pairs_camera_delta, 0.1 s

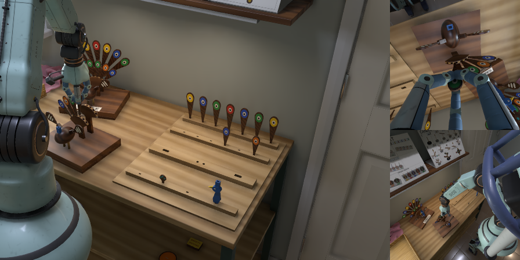R -399 -104 1419, -9 74 66, -25 -66 71, 0, tips 0 -7 144, 7 0 144, -7 6 146. Base. Camera 919, 3 -83 -56

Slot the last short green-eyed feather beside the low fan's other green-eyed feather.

position x=-1 y=+0 z=+5 rotation rx=-0.5 ry=-0.3 rz=-0.4 grip=+19 thumb thumb_x=+0 thumb_y=+17 thumb_z=-11 index index_x=-24 index_y=-9 index_z=-18 middle middle_x=+25 middle_y=-17 middle_z=-22 | base forward=+0 left=+0 turn_left=+0.0
